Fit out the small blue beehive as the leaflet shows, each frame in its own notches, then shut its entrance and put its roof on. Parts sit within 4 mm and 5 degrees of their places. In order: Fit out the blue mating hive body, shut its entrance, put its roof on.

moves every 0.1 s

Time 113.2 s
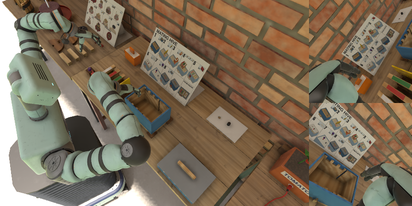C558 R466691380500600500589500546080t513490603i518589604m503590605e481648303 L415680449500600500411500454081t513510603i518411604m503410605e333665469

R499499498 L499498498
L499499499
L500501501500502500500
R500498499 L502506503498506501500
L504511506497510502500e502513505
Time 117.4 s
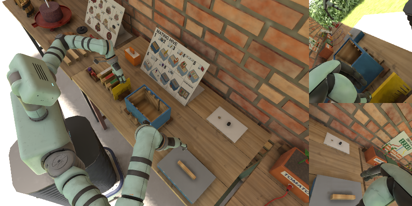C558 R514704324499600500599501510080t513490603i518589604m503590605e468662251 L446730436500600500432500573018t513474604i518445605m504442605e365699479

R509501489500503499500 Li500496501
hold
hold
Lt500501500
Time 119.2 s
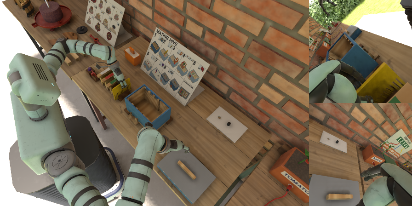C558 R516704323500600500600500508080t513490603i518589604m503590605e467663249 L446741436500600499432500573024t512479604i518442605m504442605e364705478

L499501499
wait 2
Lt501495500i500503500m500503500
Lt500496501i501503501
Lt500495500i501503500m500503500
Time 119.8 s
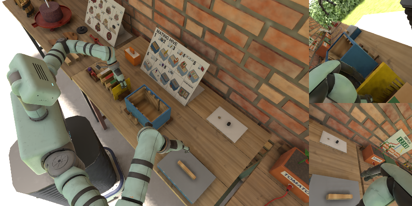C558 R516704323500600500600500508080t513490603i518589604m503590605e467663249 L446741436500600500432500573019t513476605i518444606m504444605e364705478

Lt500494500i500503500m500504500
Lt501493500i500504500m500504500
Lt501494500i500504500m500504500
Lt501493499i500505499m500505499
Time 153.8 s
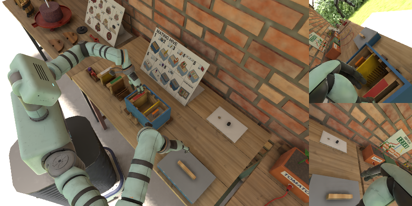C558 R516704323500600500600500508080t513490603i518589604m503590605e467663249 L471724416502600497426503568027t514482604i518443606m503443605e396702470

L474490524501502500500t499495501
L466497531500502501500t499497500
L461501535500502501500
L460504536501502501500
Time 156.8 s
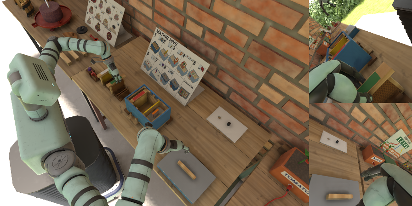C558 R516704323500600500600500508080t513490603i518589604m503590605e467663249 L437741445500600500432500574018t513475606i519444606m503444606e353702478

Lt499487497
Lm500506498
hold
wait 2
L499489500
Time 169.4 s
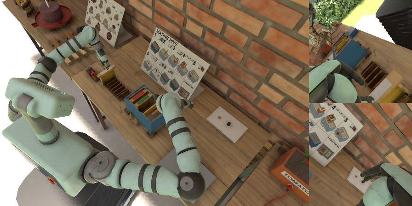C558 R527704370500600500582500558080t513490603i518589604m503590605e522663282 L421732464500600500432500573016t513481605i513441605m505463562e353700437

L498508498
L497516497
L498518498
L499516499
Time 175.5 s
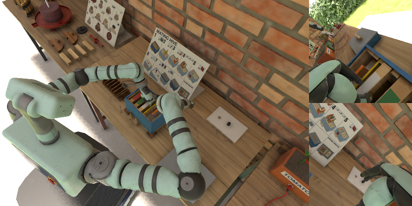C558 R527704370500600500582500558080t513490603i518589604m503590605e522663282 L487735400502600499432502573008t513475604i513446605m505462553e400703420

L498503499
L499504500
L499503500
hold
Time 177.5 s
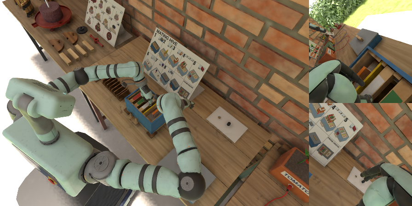C558 R527704370500600500582500558080t513490603i518589604m503590605e522663282 L486731400502600499432502573012t512477604i513443605m505462553e400702420

L491475504t500502500m500501504
L480480512502500498500m500500505
L468486521503500497500m500500505
L460492526503500497500m500500504
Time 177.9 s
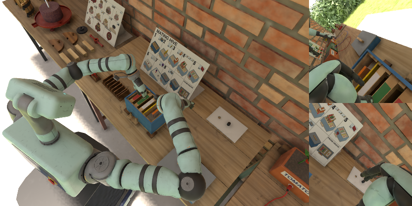C558 R527704370500600500582500558080t513490603i518589604m503590605e522663282 L476723407506600502432503573013t512479604i513443605m505463558e392699426

L457496528503500497500m500500502
L456498529503500497500m500500502
L456500529503500497500m500500502
L456500530503500497500
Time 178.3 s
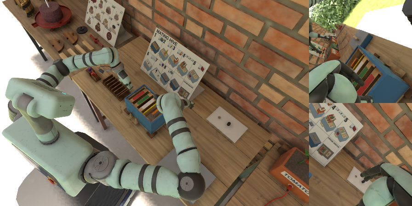C558 R527704370500600500582500558080t513490603i518589604m503590605e522663282 L457723420512599508432503573013t512479604i513443605m505463560e372702434

L455501530503500497500m500500502
L455503529504500497500
L456505529504500497500
L456507529503500497500
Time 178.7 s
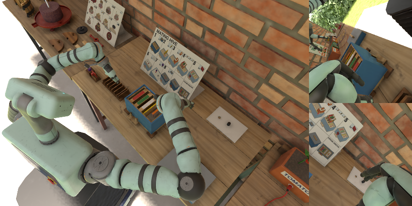C558 R527704370500600500582500558080t513490603i518589604m503590605e522663282 L438725433518597514432502573013t512479604i513443605m505463562e351705436

L456509529503500497500
L457511529504500497500
L458514529504500498500
L458515528504500498500
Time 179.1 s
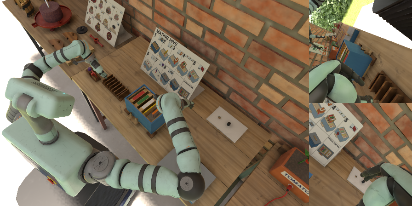C558 R527704370500600500582500558080t513490603i518589604m503590605e522663282 L419730446523596519432502573013t512479604i513443605m505463562e333708432

L458515528504499497500
L458515528504499497500
L459515527504500497500
L461516525503500497500
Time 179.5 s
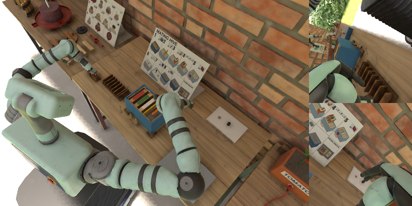C558 R527704370500600500582500558080t513490603i518589604m503590605e522663282 L401738458528593524432501573013t512479604i513443605m505463562e319710426

L465518523503500497500
L473519518503500498500
L482519511503499499500
L491512505
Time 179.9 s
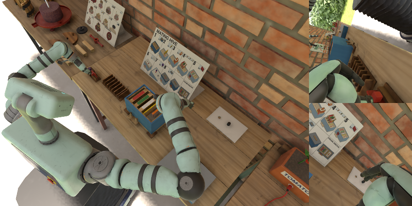C558 R527704370500600500582500558080t513490603i518589604m503590605e522663282 L391746466531591528431501573013t512479604i513443605m505463562e313714422

L497503501501500500500
L500499499
hold
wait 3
L500498499
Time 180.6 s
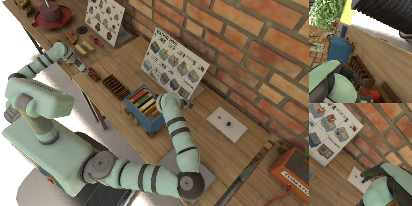C558 R527704370500600500582500558080t513490603i518589604m503590605e522663282 L391747466531591528431501573013t512479604i513443605m505463562e313715421

hold
hold
L502505500501501499500t500502500i500498500
L504511501
L504513502501501499500t501502500
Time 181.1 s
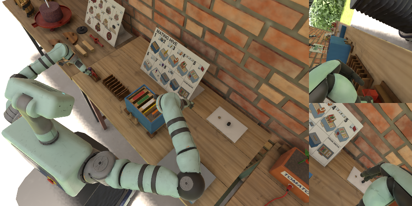C558 R527704370500600500582500558080t513490603i518589604m503590605e522663282 L392749466532590529432501573015t512480604i513441605m505463562e314717421

L504512502
L504511502
L504510503
L503505502
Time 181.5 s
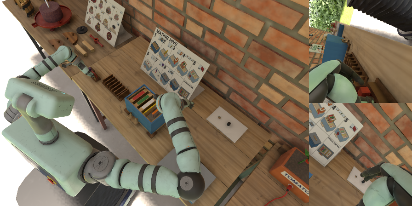C558 R527704370500600500582500558080t513490603i518589604m503590605e522663282 L394755468533590529433501574017t513481604i513441605m505463562e317720421

L501500499
hold
hold
Lt500497500i500502500
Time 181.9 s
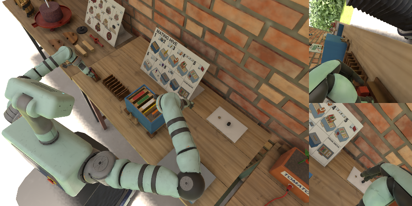C558 R527704370500600500582500558080t513490603i518589604m503590605e522663282 L394756468533590529433501574016t513481604i513441605m505463562e317721421

Lt500495500i500504500
Lt500495500i500504500
Lt500496500i500504500
Lt500496500i500504500
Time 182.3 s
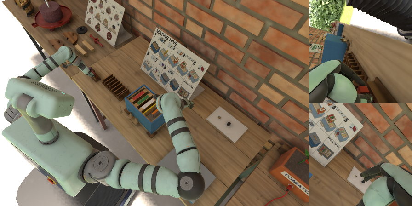C558 R527704370500600500582500558080t513490603i518589604m503590605e522663282 L394756468533590529433501574009t513476604i513445605m505463562e317721421

Li500505500
Lt499496500i500505500
Lt500496500i501505500
Lt500499500i500501500
Lt501495498i501506498
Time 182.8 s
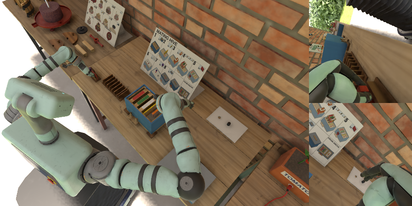C558 R527704370500600500582500558080t513490603i518589604m503590605e522663282 L394756468533590529433501574004t513473605i513449606m505463562e317721421

Lt501490496i502511496m500500497
Lt501487495i502513495
L499497499
L499489499t501487496m500500497
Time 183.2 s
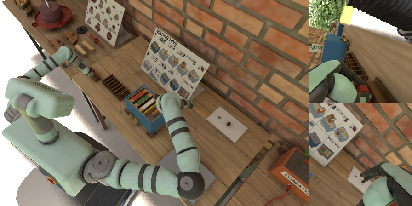C558 R527704370500600500582500558080t513490603i518589604m503590605e522663282 L394755468533590529433501574003t513472604i513451605m505463559e317721421

L500480499
L502475495m500500497
L505475489
L512479477499500499500
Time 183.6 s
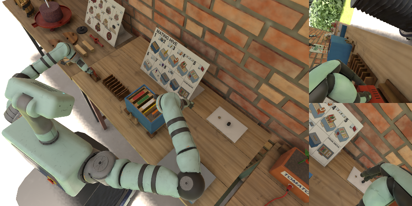C558 R527704370500600500582500558080t513490603i518589604m503590605e522663282 L395746466532590529432500574003t513472604i513450605m505463556e316716423

L518483466498500498500m500500498
L521487459498500498500
L523491456498500498500e501508497
L524494454498500498500m500500498
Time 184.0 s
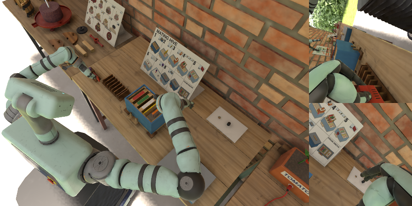C558 R527704370500600500582500558080t513490603i518589604m503590605e522663282 L405741449534590528432503573003t513472604i513450605m506463554e314716421

L525495453498500498500
L525495454498500498500
L525494454498501497500
L525494454498501497500
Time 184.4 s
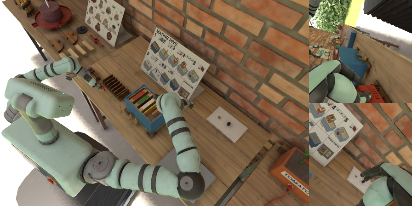C558 R527704370500600500582500558080t513490603i518589604m503590605e522663282 L416739429537589526432507573003t513472604i513450605m506463553e318719422

L526494454498500498500
L528495456498500498500
L530495459e537515507
L534495462498501498500
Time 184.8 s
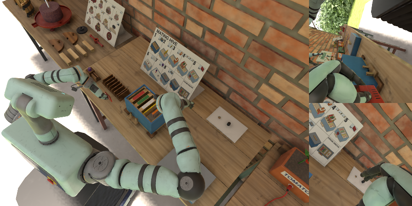C558 R527704370500600500582500558080t513490603i518589604m503590605e522663282 L429737410538589524432510573003t513472604i513450605m506463553e331723426

L539496465498500497500
L542497470498500498500
L543498475498500498500
L542502479499500498500e547513492
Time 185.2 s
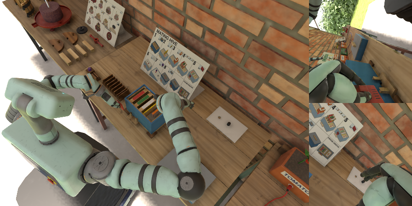C558 R527704370500600500582500558080t513490603i518589604m503590605e522663282 L448736397541589521432514572003t513472604i513450605m506463553e353727427

L538506482499500498500
L528511487499500498500
L517514492
L507510496500500498500
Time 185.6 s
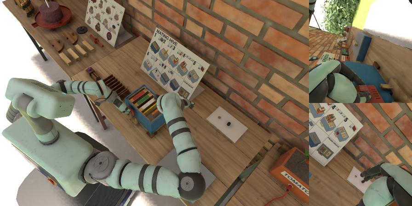C558 R527704370500600500582500558080t513490603i518589604m503590605e522663282 L461742391542589520433516572003t513472604i513450605m506463553e366733423

hold
hold
hold
hold
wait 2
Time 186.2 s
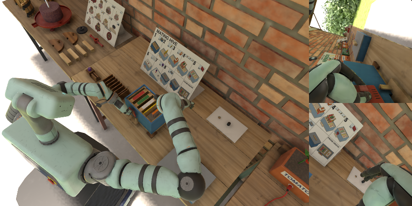C558 R527704370500600500582500558080t513490603i518589604m503590605e522663282 L462743391543588520433516572003t513472604i513450605m506463553e366734422

L498499501
hold
hold
Lt502487496
L499498499
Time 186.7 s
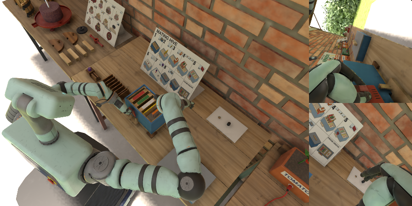C558 R527704370500600500582500558080t513490603i518589604m503590605e522663282 L462743391543588520433516572003t513472604i513450605m506463553e365734422

L499499500
L500501501499500499500
L500503502
L500504502499501499500
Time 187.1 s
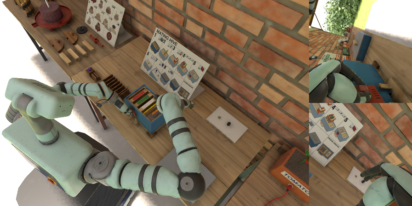C558 R527704370500600500582500558080t513490603i518589604m503590605e522663282 L462744392544588519433518572003t513472604i513450605m506463553e365735421

L500504501
L499503500500500499500
L498503500
L497502502501500500500
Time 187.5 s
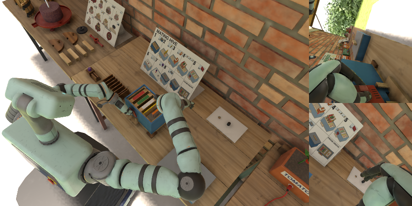C558 R527704370500600500582500558080t513490603i518589604m503590605e522663282 L463746392545587519434519572003t513472604i513450605m506463553e364736420

L496501502502500502500
L499501500505500505500
L502501497508500507500
L502502496506500506500
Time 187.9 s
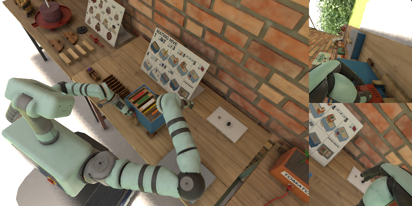C558 R527704370500600500582500558080t513490603i518589604m503590605e522663282 L462747392539589525433509574003t514472604i513450605m506463553e367733422

L501503497503500504500
L501503498502499503500
L500503498
L500503498500500501500
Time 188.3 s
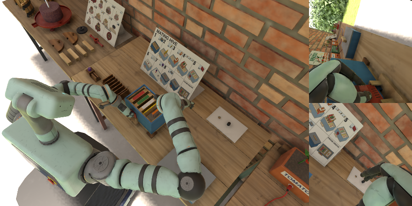C558 R527704370500600500582500558080t513490603i518589604m503590605e522663282 L463749392534590528432503573003t514472604i513450605m506463553e370732422

L500503499
L499504499499500501500
L499504499
L499504500
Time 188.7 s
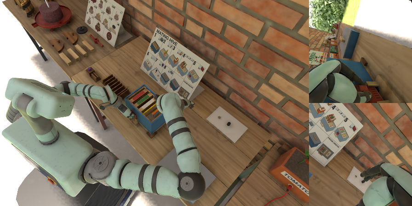C558 R527704370500600500582500558080t513490603i518589604m503590605e522663282 L464752391533590527432503573003t514472604i513450605m506463553e370733421

L499504500
L499504499
L499504499
L499502500
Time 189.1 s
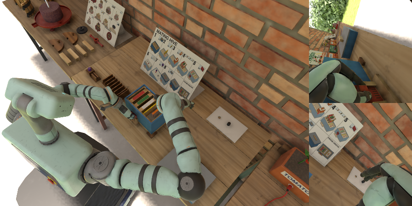C558 R527704370500600500582500558080t513490603i518589604m503590605e522663282 L464754391533590527432503573003t514472604i513450605m506463553e369734421

L499500500
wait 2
Lt501491497i501509497
Lt500498499i500503499
Lt500501500i500499500
Lt500501500i500499500
Lt500502500i500498500
Lt500502500i500498500
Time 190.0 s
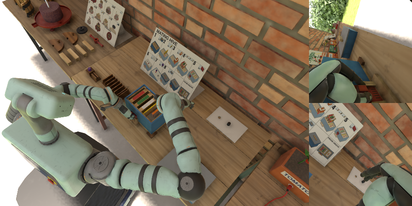C558 R527704370500600500582500558080t513490603i518589604m503590605e522663282 L464755391533590527432503573006t513474604i513448605m506463553e369735421

Lt500505500i500494500m500500502
Lm500501504
Lm500500505
Lm500500505
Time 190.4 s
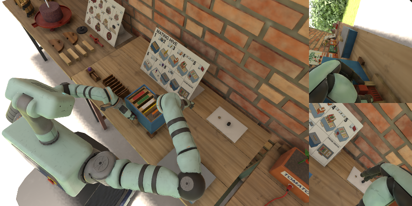C558 R527704370500600500582500558080t513490603i518589604m503590605e522663282 L464755391533590527432503573012t513478604i513443605m506463556e369735420

L498496499t500502500m500500505e501502499
L495489497m500500502
L492481495t500501500m500500502
L493475495m500500502
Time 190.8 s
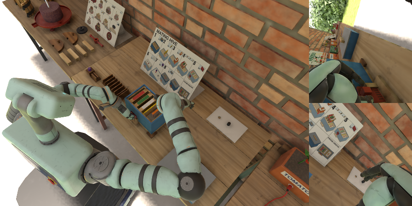C558 R527704370500600500582500558080t513490603i518589604m503590605e522663282 L462750390533590527432503573014t513479604i513442605m506463560e370733422

L495471496
L497464498
L498459499
L499456499e512471511
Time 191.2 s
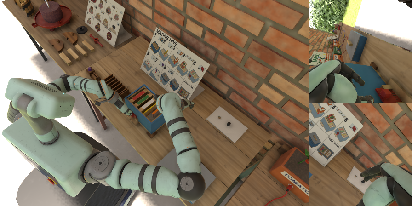C558 R527704370500600500582500558080t513490603i518589604m503590605e522663282 L461735389533590527432503573014t513479604i513442605m506463562e373723427

L499458500e511472509
L498464500e509474507
L498473500
L499485500
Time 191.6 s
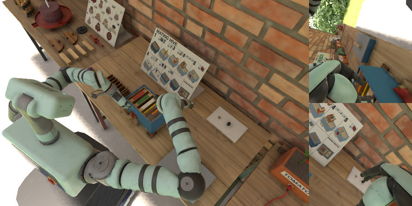C558 R527704370500600500582500558080t513490603i518589604m503590605e522663282 L461720389533590527432503573014t513479604i513442605m506463562e377711430

hold
hold
hold
B502496500
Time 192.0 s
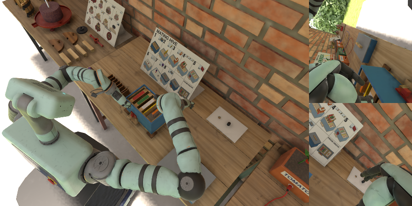C558 R527704370500600500582500558080t513490603i518589604m503590605e522663282 L461719389533590527432503573014t513479604i513442605m506463562e378710431

B509486500
B516473501
B522462501
B527456501
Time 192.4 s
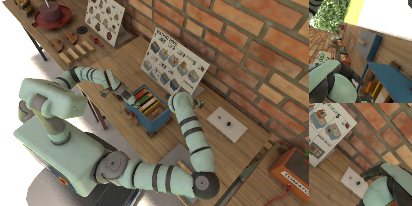C558 R542704370500600500582500558080t513490603i518589604m503590605e535663282 L476719389533590527432503573014t513479604i513442605m506463562e390711430

L503499498500500501500 B528455501
L498498499 B525458501
B520466500
B513478500
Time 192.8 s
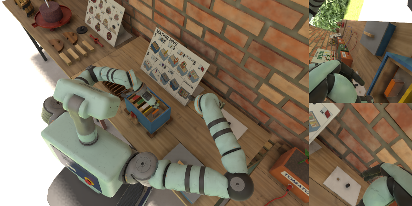C558 R564705369500600500581500558080t513490603i518589604m503590605e556663282 L498719389532591527432503573014t513479604i513442605m506463562e411710430

B506490500
hold
hold
hold
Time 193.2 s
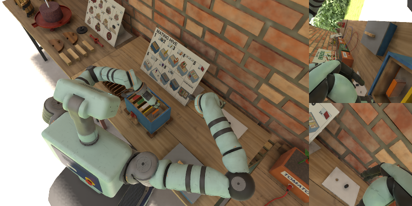C558 R563703370501600500581499558080t513490603i518589604m503590605e559663282 L497719389533590527432503573014t513479604i513442605m506463562e414710430

hold
hold
hold
hold
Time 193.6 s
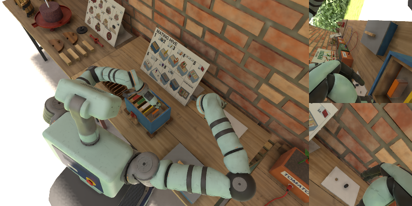C558 R564704369500600500581500558080t513490603i518589604m503590605e559663282 L498719389533591527432503573014t513479604i513442605m506463562e414710430

hold
R505506502500502500500t500505501i500495501m500494500 L487498505
R514516505500504500500t500511501i500489501m500489500 L477499510
R520523508500506500500t500511501i500488501m500488500 L467499515
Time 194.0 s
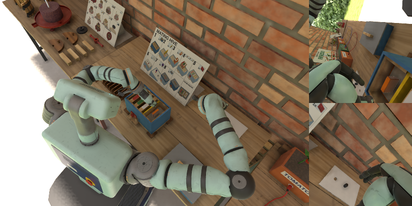C558 R568709371500600500584500554071t513497605i518580606m503582605e560664283 L491719392533590527432503573014t513479604i513442605m506463562e409710431

R525527509500507500500t500512500i500489500m500488500 L459498519
R528531510500508499500t500511500i500489500m500488500 L454498522e449503505
R530533511500509499500t500512500i500489500m500488500 L451498523e444504501
R531535511501509499500t500511500i500490500m500489500 L450499523e441501496
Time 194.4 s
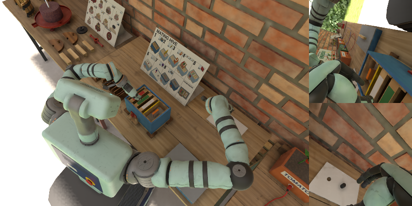C558 R582724376499600499590501543043t513511605i518567606m503567605e563669290 L471718401534590527432504573014t513479604i513442605m506463562e386711433

R532535511501509499500i500497499m500498499 L450499523e439499491
R532535511500509499500t500499500i500498500m500499500 L450498523e439497486
R531535511500508499500t500502500i500498500m500498500 L450499523e441496481
R528534510501508499500t501509498i500492499m500495499 L450499523e444495476
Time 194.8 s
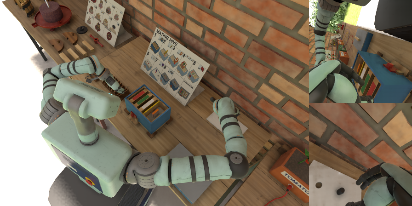C558 R596741381499600499595501531035t513515605i518563605m503563605e565677300 L449718412534590527432504573014t513479604i513442605m506463562e359710427

R524532508501508499500t500502500i500498500m500498500 L450498523e449494473
R516528505501506498500t500506499i500496499m500498500 L450498523e454496470
R509522503501505498500t499497501i500503501m500500501 L451499523
R504511501i500502500 L453499521
